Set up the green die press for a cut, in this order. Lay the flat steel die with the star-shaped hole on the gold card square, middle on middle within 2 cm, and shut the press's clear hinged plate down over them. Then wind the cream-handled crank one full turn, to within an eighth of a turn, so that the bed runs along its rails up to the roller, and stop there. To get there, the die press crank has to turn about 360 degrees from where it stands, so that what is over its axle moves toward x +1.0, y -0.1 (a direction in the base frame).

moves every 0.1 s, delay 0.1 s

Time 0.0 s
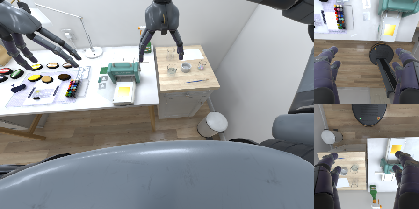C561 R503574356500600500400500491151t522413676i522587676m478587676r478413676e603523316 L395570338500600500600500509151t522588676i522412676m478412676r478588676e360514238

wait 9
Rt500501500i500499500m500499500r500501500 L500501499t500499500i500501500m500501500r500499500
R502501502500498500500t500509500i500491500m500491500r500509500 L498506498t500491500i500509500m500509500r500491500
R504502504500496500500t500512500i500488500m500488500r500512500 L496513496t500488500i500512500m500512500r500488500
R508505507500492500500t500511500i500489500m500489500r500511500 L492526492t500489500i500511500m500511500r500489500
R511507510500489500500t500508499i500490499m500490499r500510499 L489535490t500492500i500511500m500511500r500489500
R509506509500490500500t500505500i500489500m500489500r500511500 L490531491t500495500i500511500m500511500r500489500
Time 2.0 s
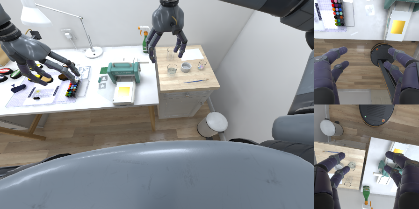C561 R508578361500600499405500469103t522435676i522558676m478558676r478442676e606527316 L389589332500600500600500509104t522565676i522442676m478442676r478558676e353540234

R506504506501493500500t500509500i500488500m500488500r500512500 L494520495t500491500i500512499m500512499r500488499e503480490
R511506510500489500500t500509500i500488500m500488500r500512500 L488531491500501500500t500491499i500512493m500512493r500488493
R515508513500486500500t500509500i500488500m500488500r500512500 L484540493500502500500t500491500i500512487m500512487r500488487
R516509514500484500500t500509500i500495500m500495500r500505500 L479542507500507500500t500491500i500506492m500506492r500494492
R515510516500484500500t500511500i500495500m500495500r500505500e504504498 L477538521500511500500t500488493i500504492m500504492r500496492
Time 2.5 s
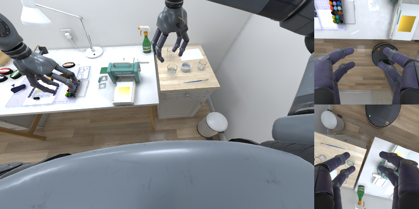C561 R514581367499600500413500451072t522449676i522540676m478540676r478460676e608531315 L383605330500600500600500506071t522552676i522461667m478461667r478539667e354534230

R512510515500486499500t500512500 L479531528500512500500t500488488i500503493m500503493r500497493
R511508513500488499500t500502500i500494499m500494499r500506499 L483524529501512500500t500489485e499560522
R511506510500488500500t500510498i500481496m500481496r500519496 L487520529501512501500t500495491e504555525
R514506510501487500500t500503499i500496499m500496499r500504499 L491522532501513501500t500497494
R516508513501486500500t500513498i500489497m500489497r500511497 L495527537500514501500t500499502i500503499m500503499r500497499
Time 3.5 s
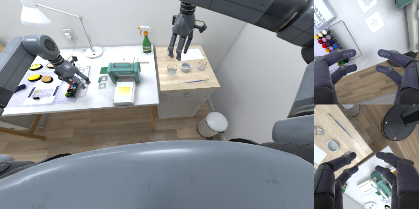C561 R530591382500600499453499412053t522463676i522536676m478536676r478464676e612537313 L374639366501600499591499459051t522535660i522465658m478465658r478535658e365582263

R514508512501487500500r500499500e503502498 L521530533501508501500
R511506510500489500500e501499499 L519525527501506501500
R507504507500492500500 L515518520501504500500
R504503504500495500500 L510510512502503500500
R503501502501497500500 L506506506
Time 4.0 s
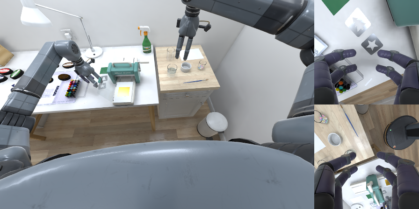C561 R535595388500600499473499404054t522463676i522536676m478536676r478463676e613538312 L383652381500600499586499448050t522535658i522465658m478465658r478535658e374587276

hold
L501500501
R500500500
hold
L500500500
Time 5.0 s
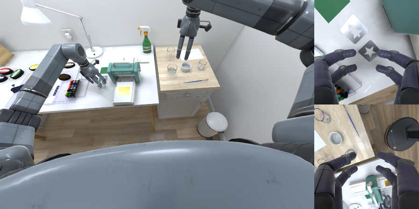C561 R536595389500600500474500403054t522463676i522536676m478536676r478463676e613538312 L388657383500600500585500448050t522535658i522465658m478465658r478535658e376590277

L504515500
L501512500
L500510500
L500508500
L500506500
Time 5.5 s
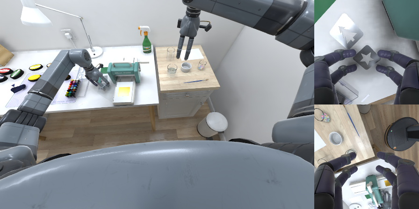C561 R536595389500600500474500403054t522463676i522536676m478536676r478463676e613538312 L389665383500600500585500448050t522535658i522465658m478465658r478535658e377591277

L500506499
Lt500501501r500501501
Lm500500501
Li500499501
Lt500497498i500503498m500503498r500497498
Lt500495498i500510498m500510498r500490498
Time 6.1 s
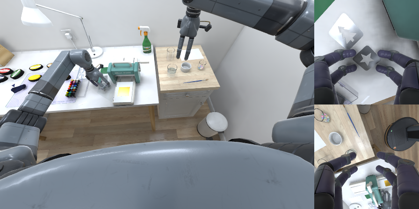C561 R536595389500600500474500403054t522463676i522536676m478536676r478463676e613538313 L389665383500600501585500448050t522534658i522465658m478465658r478534657e377591278

L499507500t500495498r500495498
Li500505500m500505500r500495500
Lt500497499i500501499m500501499r500498499
L500506499t500494498i500504498m500504498r500494498
L500505499t500492498i500507497m500507497r500492497
L499500499t500492498i500509497m500508497r500491497
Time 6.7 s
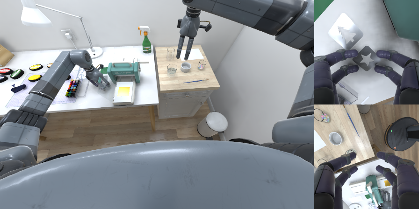C561 R536595389500600500474500403054t522463676i522536676m478536676r478463676e613538313 L389666383500600501585500448042t522531656i522470656m478470656r478530655e377592278

L499495499t500493498
L499490500m500509497
L498486500
L495482500
L491479500e497496500
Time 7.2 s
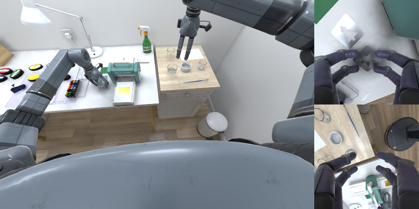C561 R536595389500600500474500403054t522463676i522536676m478536676r478463676e613538312 L388661382500600500585500448038t522529656i522471656m478472655r478527655e376590277

L488478499
L488480499
L490483500
L494488500
L497493500
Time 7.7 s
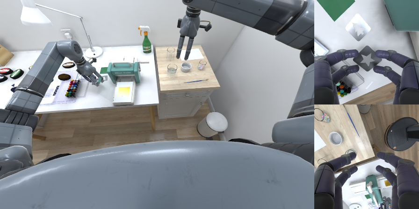C561 R536595389500600500474500403054t522463676i522536676m478536676r478463676e613538312 L383651382500600500585500448038t522529656i522471656m478472655r478527655e374587276

hold
hold
hold
L500494498500502500500
L501487496500505500500
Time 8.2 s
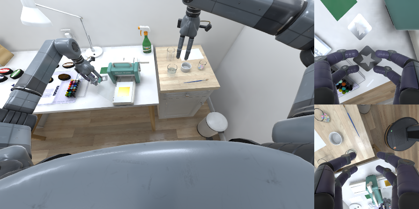C561 R536595389500600500474500403054t522463676i522536676m478536676r478463676e613538312 L382649382500600500585500447038t522529656i522471656m478472655r478527655e373586276

L501476493500509500500
L501467491499513500500
L503460489499516500500
L505458488500518500500
L510460488500518500500
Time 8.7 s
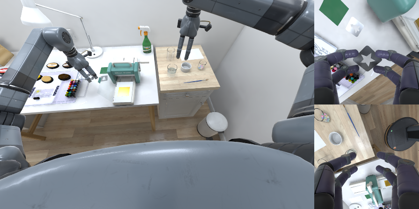C561 R536595389500600500474500403054t522463676i522536676m478536676r478463676e613538312 L384631377500600500568501427038t522529656i522471656m478472655r478527655e368580273

L515465487499518500500e496493497
L522470487499519500500
L530476487499519499500e496492499
L538483486499518499500e496490501
L543489485499517500500e498490503
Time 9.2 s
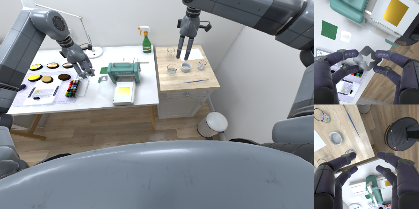C561 R536595389500600500474500403054t522463676i522536676m478536676r478463676e613538312 L398616370500600500539500408038t522529656i522471656m478472655r478527655e366575272

L548495486499516500500e500492505
L550501487500516499500e504499508
L550509488500515499500e508508509
L547517489499513499500
L541528492499510500500
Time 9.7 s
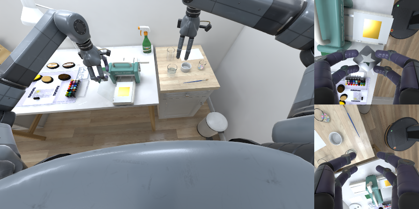C561 R536595389500600500474500403054t522463676i522536676m478536676r478463676e613538312 L421617364500600500513500401038t522529656i522471656m478472655r478527655e367575275

L535536494500507500500
L527541496500504499500
L518541499
L511533500
L508525500
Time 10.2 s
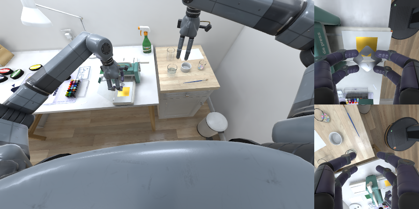C561 R536595389500600500474500403054t522463676i522536676m478536676r478463676e613538312 L437639362500600499504499400038t522529656i522471656m478472655r478527655e373584278

L505515500
L503509500
L501504500
hold
hold
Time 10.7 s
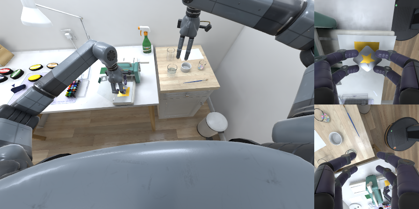C561 R536595389500600500474500403054t522463676i522536676m478536676r478463676e613538312 L439644362500600500504500400038t522529656i522471656m478472655r478527655e374585278

hold
L500503500
L499508500
L499514500
L499517500
L499516500
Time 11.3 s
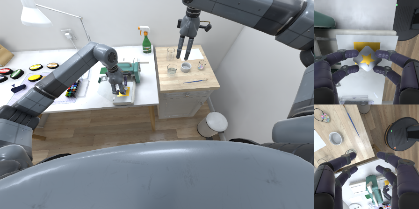C561 R536595389500600500474500403054t522463676i522536676m478536676r478463676e613538312 L438648362500600499504499400038t522529656i522471656m478472655r478527655e374587278

L499513500
L500509500
L501505500
L500502500
hold
